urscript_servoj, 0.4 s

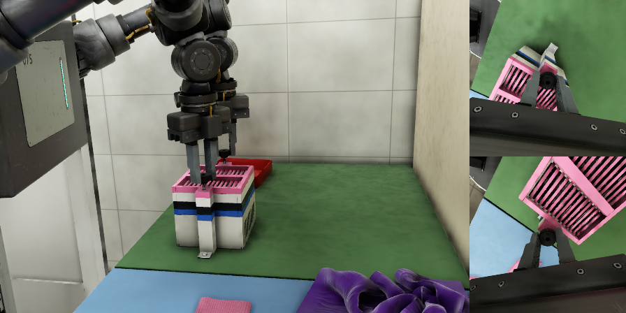R joints 119 1 -110 115 -60 19 -109, 408 -15 156, 0 0 -100, 73 68 0, 25. L joints 115 23 -109 122 -71 15 109, 438 157 156, 0 0 -100, 98 19 0, 26. Torso joints 656. Base. Camera 501 -851 419, -4 96 -27, 100 3 -5
servoj([2.0812, 0.0125, -1.9185, 2.0058, -1.0532, 0.3233, -1.8991]) # right
rq_move(197) # right
servoj([2.0123, 0.4074, -1.8995, 2.1356, -1.2323, 0.2684, 1.8976]) # left
rq_move(196) # left
set_torso([0.656])
set_base([0.000, 0.000, 0.0000])

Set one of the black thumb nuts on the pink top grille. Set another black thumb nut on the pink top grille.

servoj([2.1095, -0.0055, -1.9783, 2.0089, -0.9793, 0.3229, -2.5669]) # right
rq_move(254) # right
servoj([1.9927, 0.4116, -1.8909, 2.1401, -1.2411, 0.2440, 2.5661]) # left
rq_move(255) # left
set_base([0.000, 0.000, 0.0001])
